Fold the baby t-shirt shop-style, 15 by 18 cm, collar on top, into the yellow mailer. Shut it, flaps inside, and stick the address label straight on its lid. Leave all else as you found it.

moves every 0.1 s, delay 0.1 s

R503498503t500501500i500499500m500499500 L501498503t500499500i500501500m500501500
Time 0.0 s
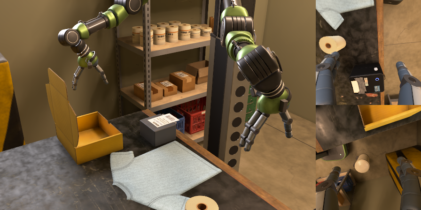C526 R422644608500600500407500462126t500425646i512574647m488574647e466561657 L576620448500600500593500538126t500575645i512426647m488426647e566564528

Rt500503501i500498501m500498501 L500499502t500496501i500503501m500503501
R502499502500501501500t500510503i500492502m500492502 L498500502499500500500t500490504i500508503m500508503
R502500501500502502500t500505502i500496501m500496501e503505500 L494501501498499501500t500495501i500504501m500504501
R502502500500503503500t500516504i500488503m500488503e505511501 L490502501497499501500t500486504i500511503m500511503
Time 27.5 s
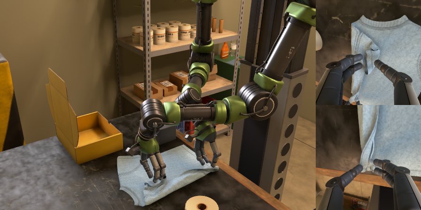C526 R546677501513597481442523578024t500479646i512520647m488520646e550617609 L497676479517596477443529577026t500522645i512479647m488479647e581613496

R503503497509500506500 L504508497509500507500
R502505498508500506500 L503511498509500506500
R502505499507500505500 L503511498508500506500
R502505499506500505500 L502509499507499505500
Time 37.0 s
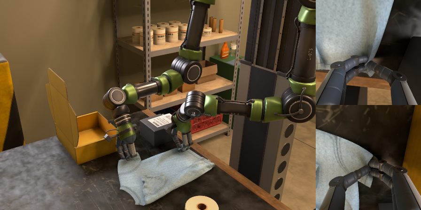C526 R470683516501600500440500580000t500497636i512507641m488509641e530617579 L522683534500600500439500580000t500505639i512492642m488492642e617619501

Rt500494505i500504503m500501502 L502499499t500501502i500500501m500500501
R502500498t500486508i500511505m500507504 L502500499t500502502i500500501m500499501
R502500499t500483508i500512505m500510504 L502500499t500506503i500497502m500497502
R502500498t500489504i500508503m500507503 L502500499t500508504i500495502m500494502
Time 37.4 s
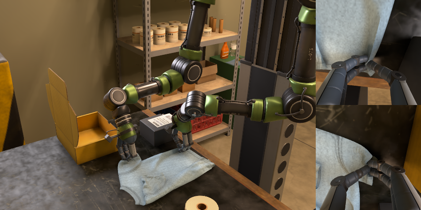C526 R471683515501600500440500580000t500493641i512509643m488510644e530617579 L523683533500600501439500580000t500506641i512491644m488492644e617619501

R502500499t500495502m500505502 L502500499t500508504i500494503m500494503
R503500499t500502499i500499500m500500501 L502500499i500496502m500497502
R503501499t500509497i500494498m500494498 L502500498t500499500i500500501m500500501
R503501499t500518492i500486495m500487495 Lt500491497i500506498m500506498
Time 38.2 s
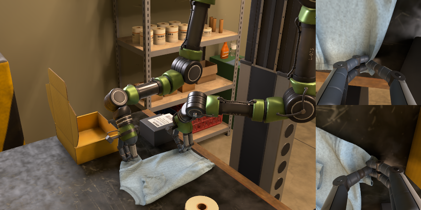C526 R472683514500600500440500580000t500500638i512504642m488505642e530617579 L524683532500600501439500580000t500506642i512493644m488494644e618619501

R503499499t500508496i500490496m500490496 L502500499i500512495
R503499499t500511495i500488495m500488495 L502500499t500479487i500518491m500517491
R502499498 L502500499t500478486i500519490m500519490
R502499498t500515491i500485492m500485492 L502500499t500477486
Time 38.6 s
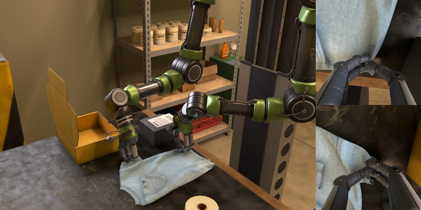C526 R472683513500600500440500580000t500501638i512503643m488503643e530617579 L524683532500600501439500580000t500505642i512494644m488494644e619618501

R502500498t500517489i500484491m500484491 L502500499i500519490
Ri500483491m500484491 L502500499
Lm500519490
R501499500
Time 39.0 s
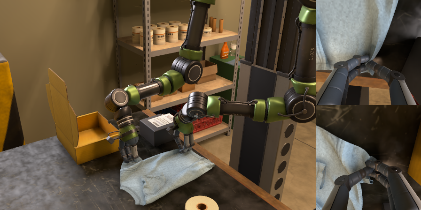C526 R473683513501600500440500580000t500502638i512502643m488503643e530617579 L524683531500600501439500580000t500505642i512494644m488494644e619618501

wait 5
R501498501501500501500
R500496501
R500493502502500501500
R499490502502500501500
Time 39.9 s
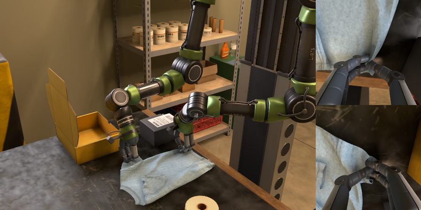C526 R473683513500600501440499580000t500502638i512501643m488502643e530617579 L524683531500600501439500580000t500505642i512494644m488494644e619618501

R499488503502500502500
R499487503502500502500m500484492
R499488503502500502500
R499488503503500502500t500492507i500503504m500502504
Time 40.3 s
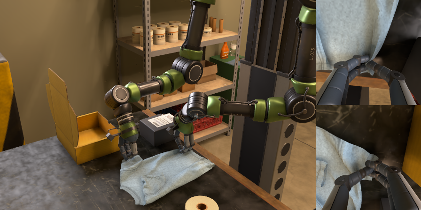C526 R472680514498600503440497580000t500502638i512501643m488502643e531617579 L524683531500600501439500580000t500505642i512494644m488494644e619618501

R499490502
R499492502t500494505
R500495501501500501500t500506497i500492496m500491496
Rt500502499i500495498m500494497
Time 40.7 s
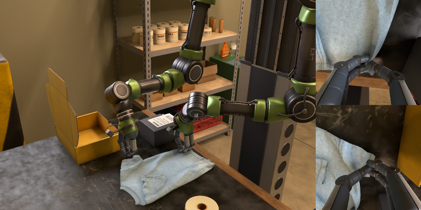C526 R471676514496600505440494580000t500498643i512504646m488504647e531617579 L524683531500600501439500580000t500505642i512494644m488494644e619618501

Rt500497501i500499499m500498499
Rm500499500
hold
Rt500496501i500501500m500501499
R501500499t500493502i500504501m500504500
R502500498t500487502i500510501m500510500
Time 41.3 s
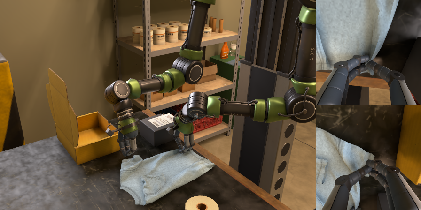C526 R471676514496600506440493580000t500498643i512503646m488503646e531617579 L524683531500600501439500580000t500505642i512494644m488494644e619618501

R502501497t500490503i500507501m500507501
R503501497499500500500t500490501i500509500m500509500
R503501497t500495500i500505500m500505500
R503502496t500494500i500507500m500507500
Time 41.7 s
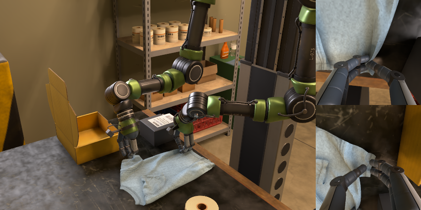C526 R472676514496600506440493580008t500486645i512512647m488512647e531617579 L524683531500600501439500580000t500505642i512494644m488494644e619618501

R503502496499499499500
R503502496t500496501i500505500m500505500
R503502496t500497501i500504500m500504500
R503503497t500496500i500504500m500504500
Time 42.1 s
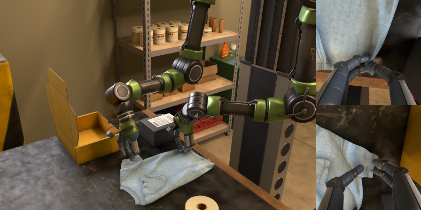C526 R472677512497600505440494580021t500480645i512518647m488518647e531617578 L524683531500600501439500580000t500505642i512494644m488494644e619618501

R502503498t500497500
R502504499
R501504500
R501505500
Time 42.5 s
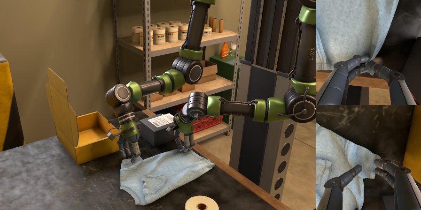C526 R473678511497600505440494580028t500477646i512522647m488522647e530617578 L524683531500600501439500580000t500505642i512494644m488494644e619618501

R501506500
R501508500
R501508500
R501508500
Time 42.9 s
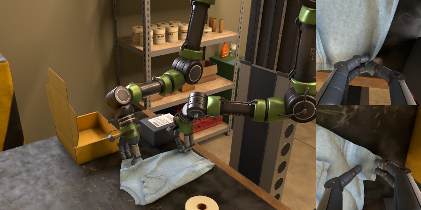C526 R473680511497600505440494579028t500477646i512522647m488522647e530617578 L524683531500600501439500580000t500505642i512494644m488494644e619618501

R501507500
R501505500
R501503500
hold
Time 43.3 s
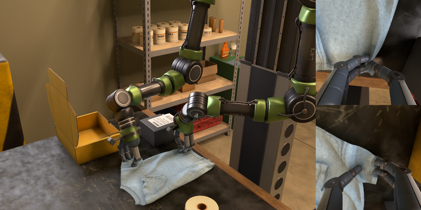C526 R473683511497600504440495579028t500477645i512522647m488522647e530617578 L524683531500600501439500580000t500505642i512494644m488494644e619618501

R500503501
Rt500498501
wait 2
Rt500501500i500498500m500498500
Rt500508498i500493498m500493498
Rt500517494i500486496m500486496
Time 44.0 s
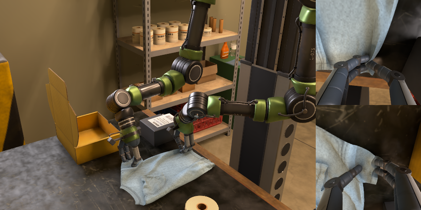C526 R473683511497600504439495579027t500477645i512522647m488522647e530617578 L524683531500600501439500580000t500505642i512494644m488494644e619618501

Rt500525488i500480492m500480492
Rt500523488i500481492m500481492
R501499500500500501500t500511496i500489497m500489497
Rt500504500i500495499m500495499
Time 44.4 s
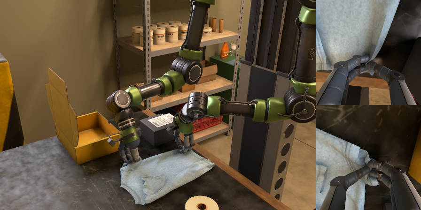C526 R473684511497600504440495579000t500496638i512508642m488508642e530617578 L524683531500600501439500580000t500505642i512494644m488494644e619618501

Rt500502501i500496500m500496500
Rt500501502i500497500m500497500
R501500501t500499502i500498500m500498500
Ri500498500
Rt500498501m500499500
Rt500498501i500499500
R501500500501500500500t500500501i500498500m500498500
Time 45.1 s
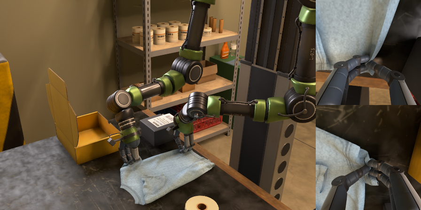C526 R473683511496600504440494579000t500494642i512507645m488508644e530617578 L524683531500600501439500580000t500505642i512494644m488494644e619618501

Rt500506498i500494498m500494498
Rt500513493i500489495m500489495
R501500500500500501500t500518490i500484493m500484493
Rt500520488i500482491m500482491
